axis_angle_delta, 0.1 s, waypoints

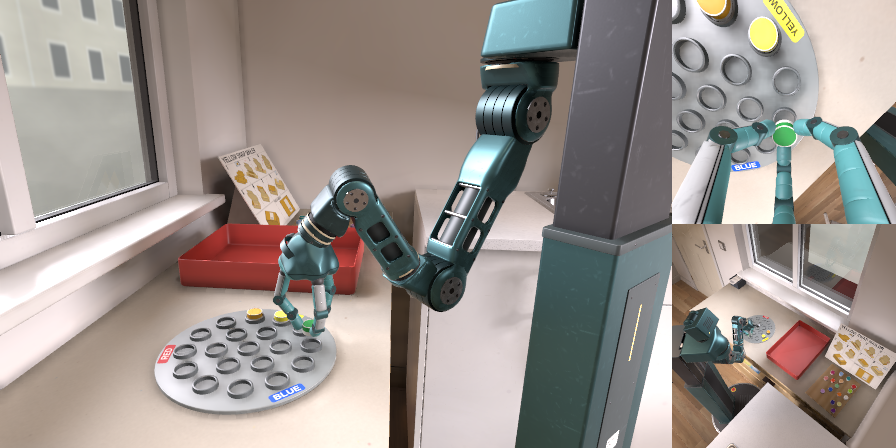R 167 395 877, 0 0 -100, -68 -74 0, 25, tips 0 -20 152, 19 11 152, -18 11 152. Base. Camera -394 735 1239, 79 -55 -27, -58 -82 -1

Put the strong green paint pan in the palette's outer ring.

position: 0.0 -0.1 -0.4; rotation: 0.38 0.75 -0.54 0.3; gripper: 1.0; thumb: 0.0 0.8 -0.3; index: -1.1 -0.3 -0.4; middle: 0.7 -0.4 -0.3
base: 0.0 0.0 0.0
